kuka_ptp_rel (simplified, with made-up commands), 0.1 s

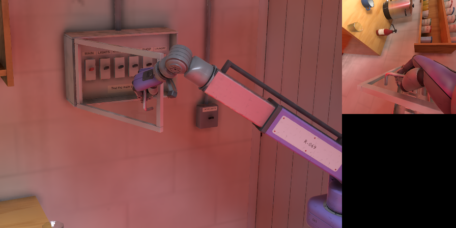R joints 16 123 193 -44 -87 -13, 623 -325 1394, -36 -60 -72, 86 -52 0, 0, tips 16 53 118, 22 60 122, 5 43 120, -12 48 120, -27 62 107. Torso joints 682. Camera 1282 1285 1864, -40 -87 -29, -91 42 1

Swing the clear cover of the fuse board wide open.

PTP_REL {A1 -0.30, A2 -0.20, A3 3.9, A4 -0.35, A5 -0.18, A6 0.50}
SET_thumb({thumb_x -0.9, thumb_y -6.7, thumb_z 3.9})
SET_index({index_x 0.1, index_y 6.8, index_z 2.1})
SET_middle({middle_x 0.0, middle_y 1.2, middle_z 0.1})
SET_little({little_x -0.5, little_y -0.9, little_z 0.0})
